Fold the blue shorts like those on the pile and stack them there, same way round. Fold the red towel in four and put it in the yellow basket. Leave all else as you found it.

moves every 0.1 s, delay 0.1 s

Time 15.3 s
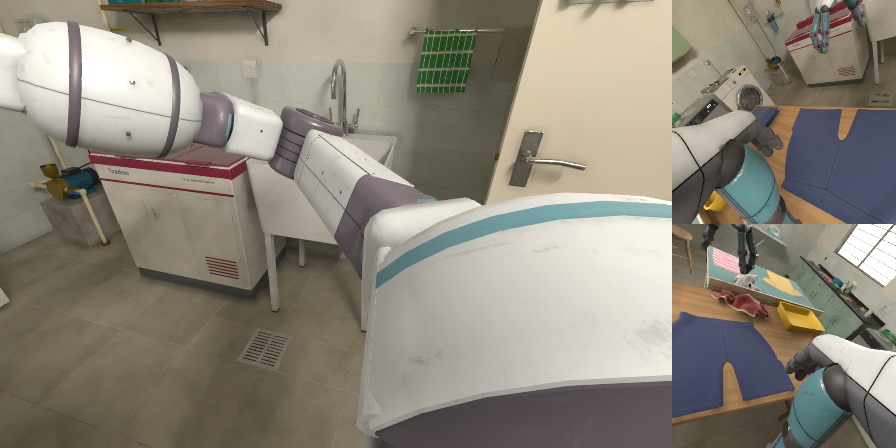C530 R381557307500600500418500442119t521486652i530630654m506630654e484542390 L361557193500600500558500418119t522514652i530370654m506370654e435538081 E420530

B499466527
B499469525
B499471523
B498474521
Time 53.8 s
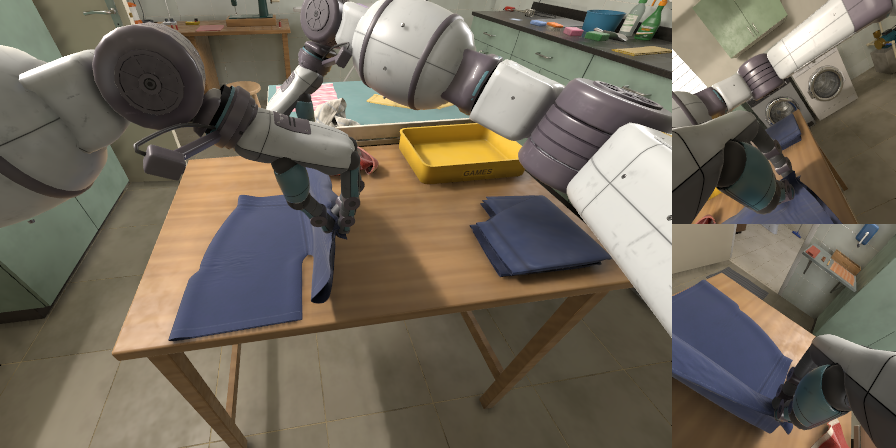C542 R479585402519598503403519483000t520551654i530561654m507565655e577546337 L498572328522597505405523479000t521453653i531435655m503439654e362552279 E490542

R482499498500500498500 L473499494500500497500
R482500497501500497500 L473501495501500497500e480504472
R482502496501500497500 L473503494501501497500e481503471
R482503496501500498500 L472505494500501497500
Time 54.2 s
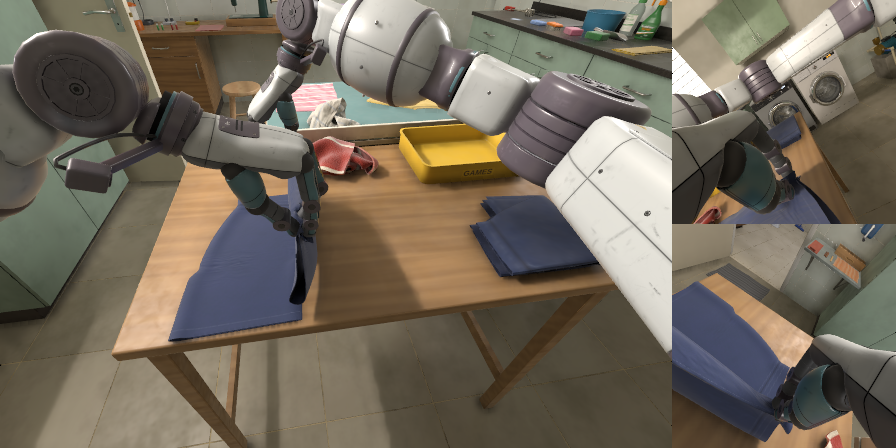C542 R471585400523597504404523483000t520551654i530561654m507565655e569545338 L486572326527596507406528480000t521453653i531435655m503439654e353555267 E490542

R482505497501500498500 L472507495500500498500
R482507497500500498500i498475488 L473510496500500498500
R482507497500500497500 L473510496500501497500
R483507497 L474511496500501497500
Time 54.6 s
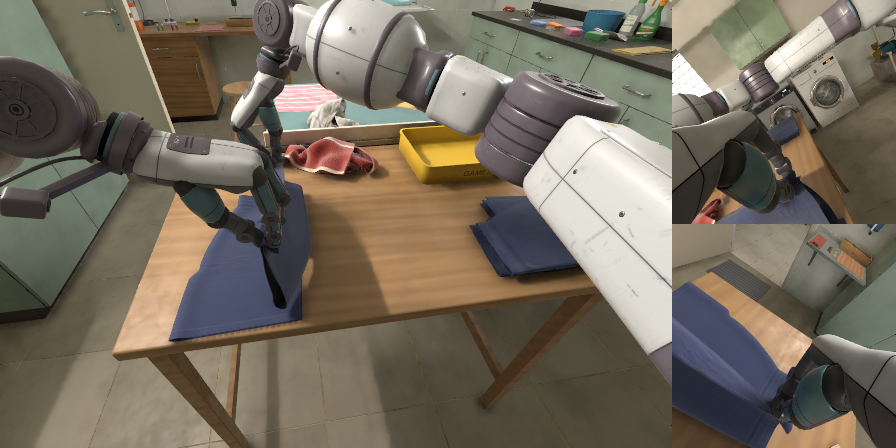C542 R463587399526596504405527483000t520552654i530562655m507565655e562544339 L474575324531595507407532480000t521453653i531435655m503439654e346558254 E490542

R483507497501499498500 L475511496500500497500
R485509498501500497500e485498500 L477514496500500498500e489502473
R485511498501500497500e484499500 L478517496501501498500
R486512497501500498500e487501500 L479518497501501497500
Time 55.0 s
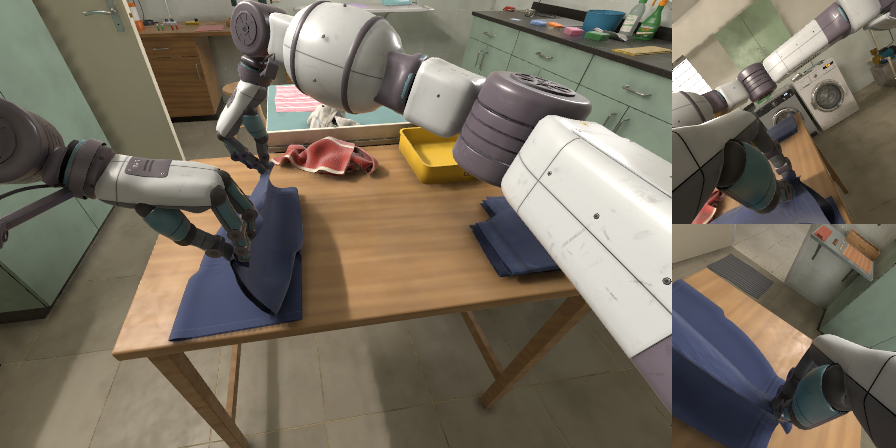C542 R456591397531595505406531484000t520552654i530561655m507565655e554544339 L464581322535593508409536481000t521452653i531435655m503439654e341560242 E490542

R487513497501500498500 L479520497500500497500
R488514498501500498500 L481521497500500497500
R489514498501500498500 L483522497
R491513498500500498500 L486521497500500498500
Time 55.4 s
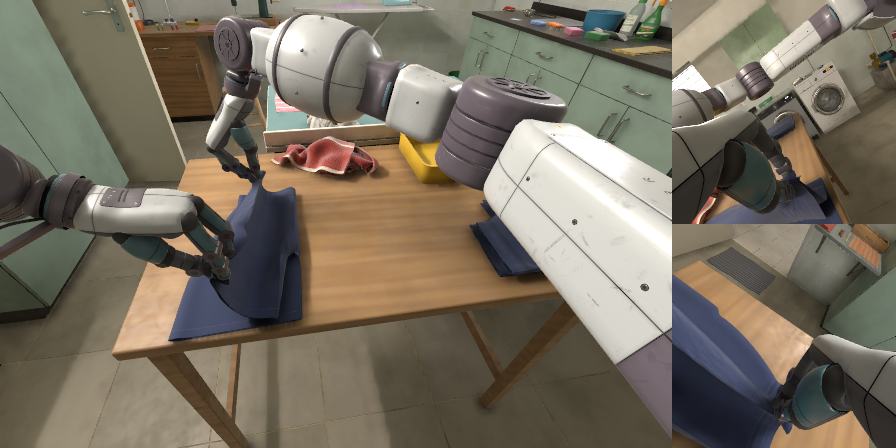C542 R451596396534594506407534484000t520552654i530561655m507565655e548545339 L455589320540591508410541482000t521452653i531435655m503439654e338563231 E490542

R492512498500499498500 L489518498500501498500
R495510499 L492514499
R496506500501500499500 L495510499500500499500
hold
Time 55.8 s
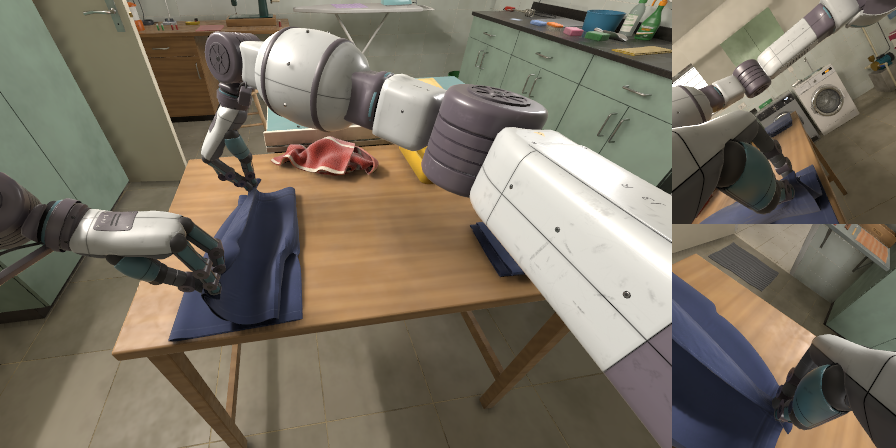C542 R448601396536593506408537484000t520552654i530561655m507565655e544547338 L451597320543590508411543483000t521452653i531435655m503439654e337566225 E490542

R500500500 L499501499
hold
hold
hold
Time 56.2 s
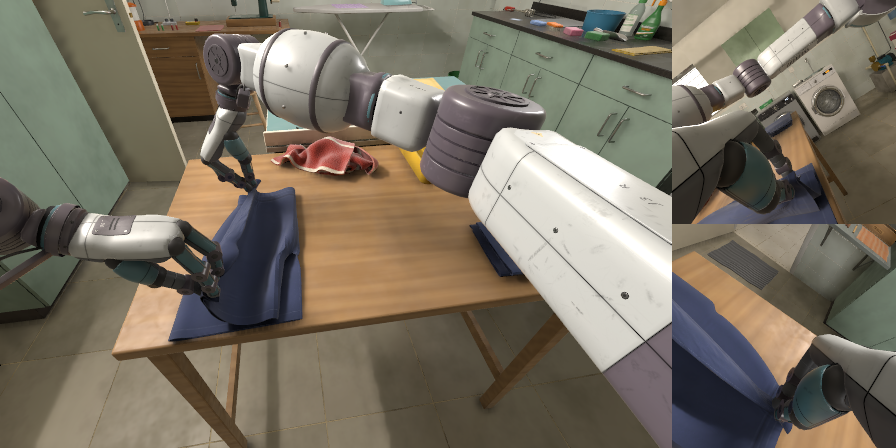C542 R448601396536593506408537484000t520552654i530561655m507565655e543547338 L451597319543590508412543483000t521452653i531435655m503439654e337566225 E490542

R501499500 L502497500
R502497500 L504492501500500501500
R505494501500500501500 L508487502500500502500e500494508
R507492502 L511483502500500502500e502492513
R509490502 L514480502500501502500
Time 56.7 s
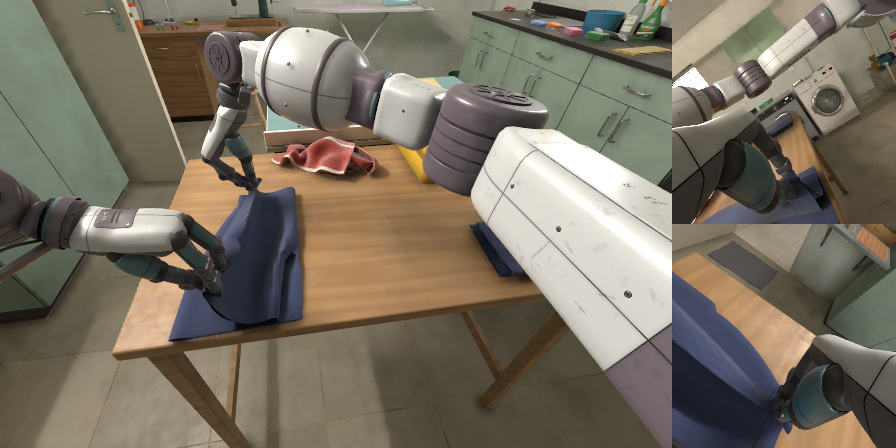C542 R449600396536593506408536484000t520552654i530561655m507565655e545547338 L453594320541591508411542483000t521452653i531435655m503439654e337565227 E490542

R510490502 L515479502499501502500
R511490502499500501500 L517480503499500503500
R512490502 L518481504500500503500
R512490502500500501500 L519482504500500502500
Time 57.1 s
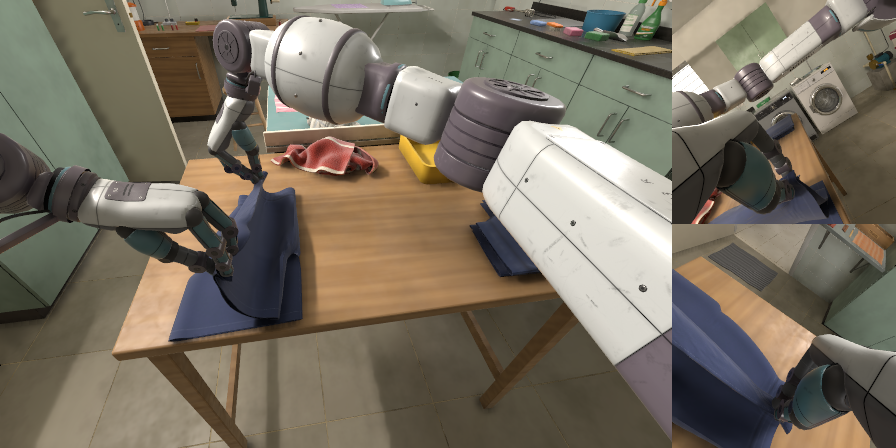C542 R453596397535593506408535484000t520552654i530561655m507565655e549546339 L459586321538592507409539483000t521452653i531435655m503439654e339563235 E490542

R512491502500500501500e512494501 L519483504500500502500
R512492502e512494500 L520485503500500503500e508492524
R513491503500500501500e512496500 L521486503499500503500e508491524
R516490504500500503500e516498500 L524487504499500503500e510492527
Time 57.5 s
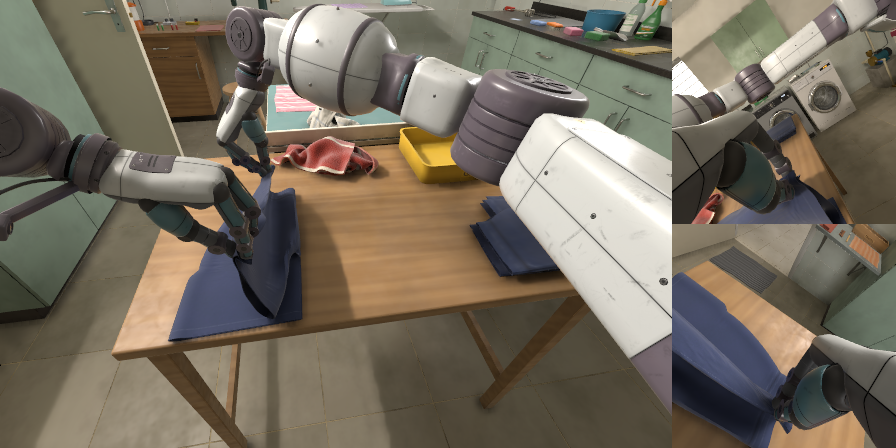C542 R459591397534594506407534483000t520552654i530561655m507565655e555543339 L468578323534594506407534483000t521452653i531435655m503439654e343559248 E490542

R519491504499500504500 L528488505500500503500e514492531
R520492504499500504500 L530488506500500504500
R518493504499500503500 L529490505499500504500
R513494503499500502500 L521493504
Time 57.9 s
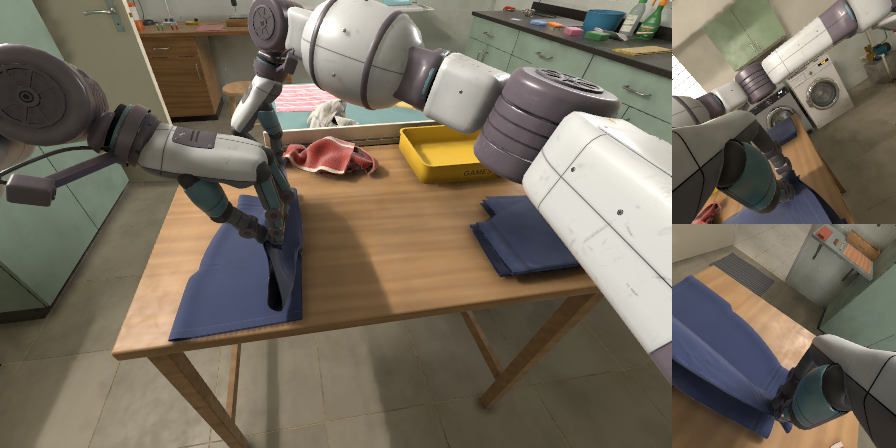C542 R466587399528596505406529483000t520552654i530561655m507565655e564543339 L480572325528596505406529483000t521452653i531435655m503439654e350556262 E490542

R507497501500500501500 L512498502
R501501500501500498500 L503507500501500498500
R497504500501500495500 L499515499501500495500
R496505500501500495500 L496516500501500495500
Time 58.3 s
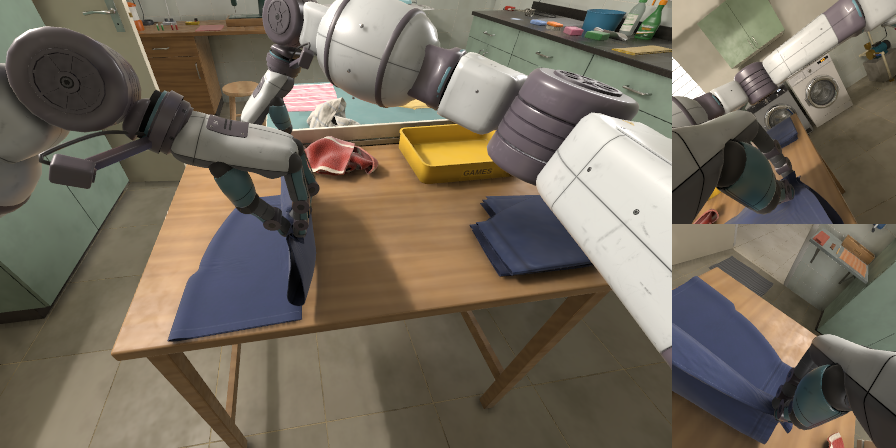C542 R469586400528596505406529483000t520552654i530561655m507565655e565543338 L485573326528596505406528483000t521452653i531435655m503439654e352556265 E490542

R496504500501500496500 L496513500501500496500
R498502499500500498500
Le498498497
hold
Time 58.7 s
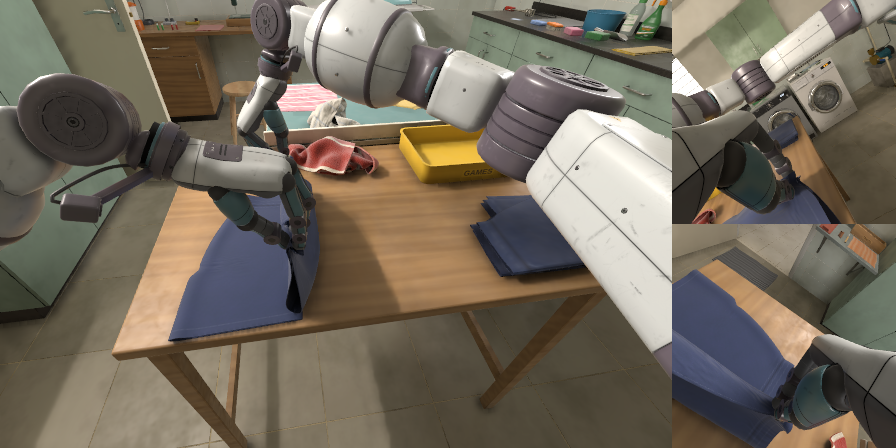C542 R468588399534594506407534483000t520552654i530561655m507565655e562543339 L484578326533594506407534484000t521452653i531435655m503439654e350562261 E490542

hold
L500501500
hold
hold
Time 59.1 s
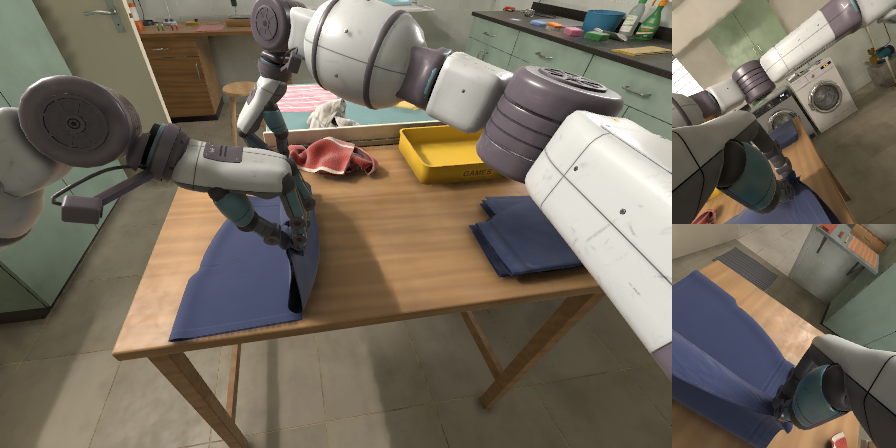C542 R468589399534594506407534483000t520552654i530561655m507565655e562543339 L484578326533594506407534484000t521452653i531435655m503439654e350561261 E490542

hold
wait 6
R498501500500500499500 L497502499501500499500
R496502499500500498500 L494503498501500497500
R492503498501500497500 L488505497500500496500
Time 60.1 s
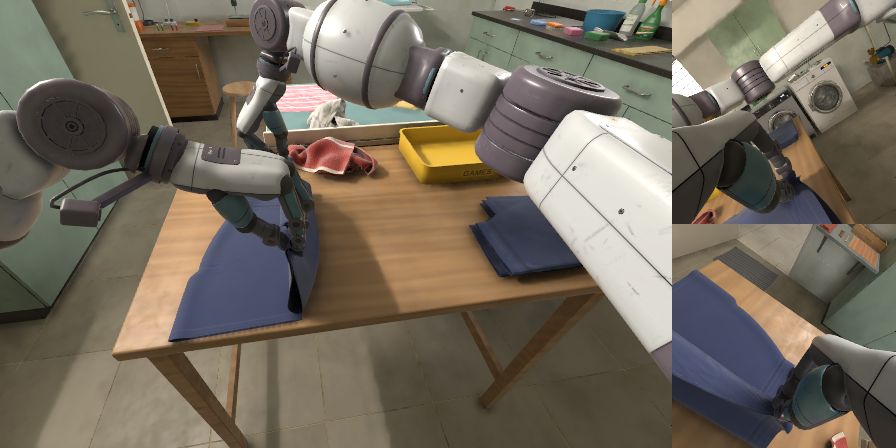C542 R468589399534594506408535483000t520552654i530561655m507565655e561543339 L483579326534594507408535484000t521452653i531435655m503439654e349561260 E490542

R489504498501500496500 L484507496501500495500
R487505497501500495500 L481510495501500493500
R486506497501500495500 L479512495501500492500
R486507497501500495500 L479513495501500493500
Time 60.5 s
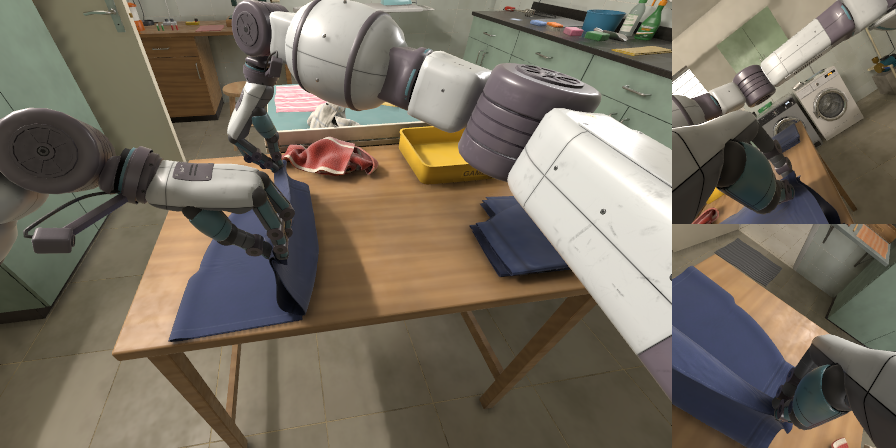C542 R463591399540591507410541484000t520552654i530561655m507565655e556542339 L476582324543590508411543484000t521452653i531435655m503439654e346566251 E490542

R487508497501500495500 L480513495501500493500e490507471
R487508498501500495500e481495499 L480513495501500494500
R488508498501500495500 L480513496501500494500
R487508497502500495500 L480515496501500494500
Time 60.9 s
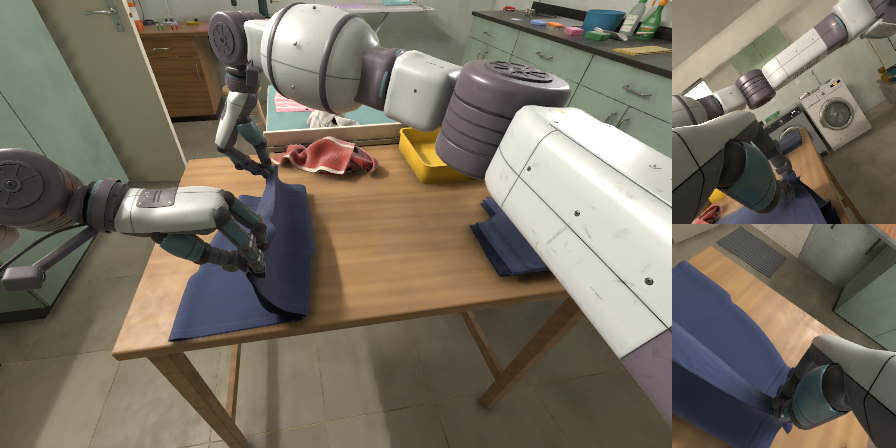C542 R457594397548588508414548485000t520552654i530561655m507565655e545540338 L467588322552585510417553485000t521452653i531435655m503439654e341571235 E490542

R488509498502500496500 L480516496500500494500
R489509498501500496500 L482516496500500494500
R490509498501500495500 L483516496501500495500
R489509497501499495500 L483516496501500495500
